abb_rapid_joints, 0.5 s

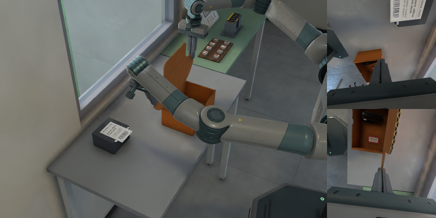R joints 111 37 -101 79 -74 94 -37, 690 -280 205, 0 0 -100, 98 -22 0, 2. L joints 97 15 -83 47 112 -92 -68, 767 68 189, -9 -41 -91, 98 -21 0, 2. Torso joints 574. Base. Camera 401 1252 1236, 20 -72 -66, -96 -27 0
T_ROB_R: MoveAbsJ [110.9,37.4,-101.4,79.1,-74.3,94.2,-36.6], vmax, fine, tool0;
T_ROB_R: g_MoveTo 2.2;
T_ROB_L: MoveAbsJ [96.8,15.4,-82.6,47.3,111.8,-92.0,-67.6], vmax, fine, tool0;
T_ROB_L: g_MoveTo 2.2;
Set_torso [574.3];
Set_base [0.0,0.0,0.0];

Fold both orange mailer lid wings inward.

T_ROB_R: MoveAbsJ [111.7,38.1,-102.0,81.5,-73.6,93.8,-25.4], vmax, fine, tool0;
T_ROB_R: g_MoveTo 3.1;
T_ROB_L: MoveAbsJ [96.9,21.0,-83.5,59.9,110.9,-85.9,-52.3], vmax, fine, tool0;
T_ROB_L: g_MoveTo 2.6;
Set_base [0.1,0.0,0.0];
